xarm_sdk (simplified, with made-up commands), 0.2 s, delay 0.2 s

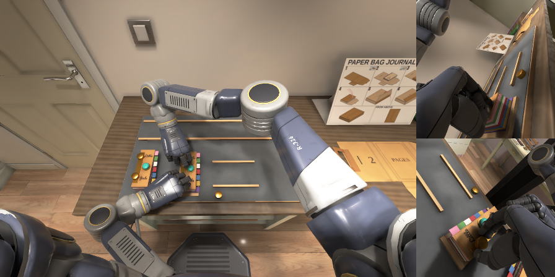R 400 87 958, 0 0 -100, -90 -43 0, 26, tips 16 26 125, 24 67 125, 7 68 126, -10 40 66, -21 39 60. L 302 69 947, 53 -40 -75, -25 77 -59, 0, tips 21 -44 81, 17 -50 125, 6 -44 74, -10 -40 66, -22 -39 59. Base. Head 0 54. Camera 105 1 1478, 59 0 -81, 0 -100 0
right.set_servo_cartesian([400.0, 86.6, 958.3, -179.9, 0.0, -64.8])
right.set_gripper_position(231)
right.move_thumb(15.5, 26.3, 125.0)
right.move_index(23.9, 67.1, 125.4)
right.move_middle(6.8, 67.6, 125.7)
right.move_ring(-10.1, 40.3, 65.7)
right.move_little(-21.5, 38.7, 59.7)
left.set_servo_cartesian([301.5, 69.3, 946.7, -141.7, 17.7, -148.3])
left.set_gripper_position(0)
left.move_thumb(21.2, -44.3, 80.5)
left.move_index(16.8, -49.8, 125.1)
left.move_middle(6.0, -43.6, 74.4)
left.move_ring(-10.1, -40.4, 66.2)
left.move_little(-22.5, -39.0, 59.3)
base.move(0.0, 0.0, 0.0)
head.move(0.0, 54.1)

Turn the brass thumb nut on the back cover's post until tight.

right.set_servo_cartesian([400.2, 86.4, 958.2, -179.9, 0.0, -64.8])
right.set_gripper_position(36)
right.move_thumb(15.3, 34.0, 123.2)
right.move_index(23.9, 63.4, 125.5)
right.move_middle(6.3, 63.0, 125.2)
right.move_ring(-10.1, 40.4, 65.3)
right.move_little(-21.0, 39.3, 59.3)
left.set_servo_cartesian([302.0, 68.8, 945.5, -141.8, 17.6, -148.3])
left.move_thumb(22.0, -44.2, 81.2)
left.move_index(16.0, -53.2, 125.9)
left.move_middle(5.8, -43.5, 74.2)
left.move_ring(-10.0, -40.2, 66.5)
left.move_little(-22.2, -38.3, 59.9)
base.move(0.1, 0.1, 0.0)
